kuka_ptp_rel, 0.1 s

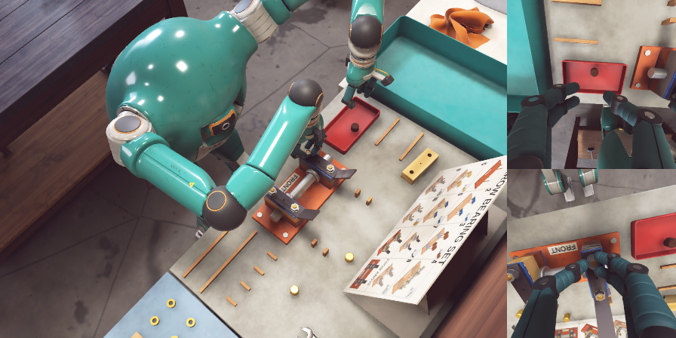R joints 123 34 -64 104 -79 100 -162, 397 49 103, -1 1 -100, 17 99 1, 7, tips 0 -13 145, 12 12 147, -12 11 146. L joints 146 88 -99 120 -64 89 -32, 420 238 142, -1 0 -100, -2 -100 0, 34, tips 0 26 145, 12 -25 146, -12 -25 147. Torso joints 367. Base. Camera 816 -483 1209, -39 32 -86, 76 64 -11

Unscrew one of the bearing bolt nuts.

R: PTP_REL {A1 0.35, A2 0.14, A3 0.01, A4 0.09, A5 0.21, A6 -0.04, A7 2.86}
R: GRIP(9.3)
R: SET_thumb({thumb_x 0.0, thumb_y -1.3, thumb_z 0.1})
R: SET_index({index_x 0.0, index_y 2.4, index_z 0.1})
R: SET_middle({middle_x 0.0, middle_y 2.4, middle_z 0.2})
L: PTP_REL {A1 0.03, A2 0.02, A3 0.01, A4 0.05, A5 0.01, A6 0.01, A7 0.04}
L: GRIP(33.6)
